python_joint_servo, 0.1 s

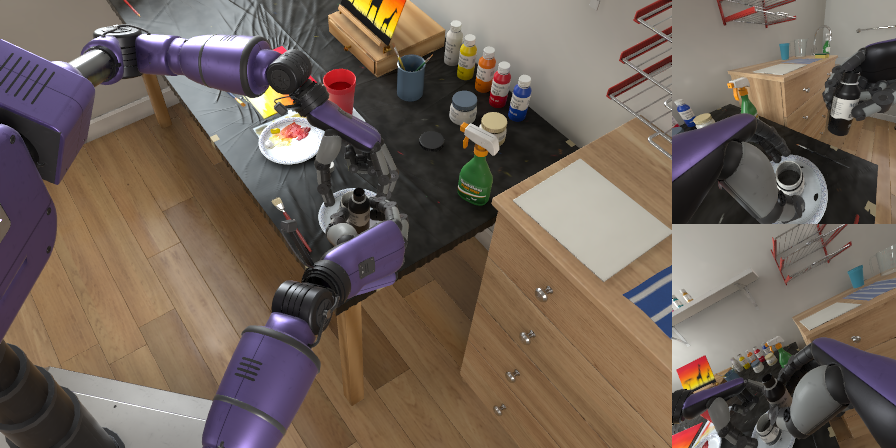R joints 71 -3 -80 80 50 -29 87, 669 463 203, -33 82 -47, 93 38 0, 39, tips 27 49 217, 41 113 219, 12 114 219, -17 75 98, -39 73 89. L joints -22 62 26 114 79 -52 25, 621 609 68, 8 -50 -86, -99 -15 -1, 88, tips 26 -24 218, 42 -139 219, 11 -139 219, -17 -70 116, -38 -69 103. Torso joints 402. Camera 865 -407 1339, -17 58 -80, 97 22 -5
right.servo_j([1.233, -0.048, -1.393, 1.389, 0.874, -0.503, 1.516])
right.gripper.move(0.039)
right.move_thumb(0.027, 0.049, 0.217)
right.move_index(0.041, 0.113, 0.219)
right.move_middle(0.012, 0.114, 0.219)
right.move_ring(-0.017, 0.075, 0.098)
right.move_little(-0.039, 0.073, 0.089)
left.servo_j([-0.375, 1.077, 0.448, 1.986, 1.385, -0.907, 0.429])
left.gripper.move(0.088)
left.move_thumb(0.026, -0.024, 0.218)
left.move_index(0.042, -0.139, 0.219)
left.move_middle(0.011, -0.139, 0.219)
left.move_ring(-0.017, -0.070, 0.116)
left.move_little(-0.038, -0.069, 0.103)
torso.move(0.402)

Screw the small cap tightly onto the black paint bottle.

right.servo_j([1.232, -0.048, -1.392, 1.391, 0.871, -0.505, 1.519])
right.gripper.move(0.024)
right.move_thumb(0.029, 0.072, 0.212)
right.move_index(0.040, 0.100, 0.215)
right.move_middle(0.011, 0.104, 0.215)
right.move_ring(-0.018, 0.075, 0.098)
right.move_little(-0.038, 0.073, 0.089)
left.servo_j([-0.397, 1.095, 0.514, 2.010, 1.391, -0.964, 0.428])
left.gripper.move(0.078)
left.move_thumb(0.026, -0.032, 0.218)
left.move_index(0.042, -0.132, 0.219)
left.move_middle(0.011, -0.131, 0.219)
left.move_ring(-0.018, -0.070, 0.116)
left.move_little(-0.037, -0.068, 0.104)
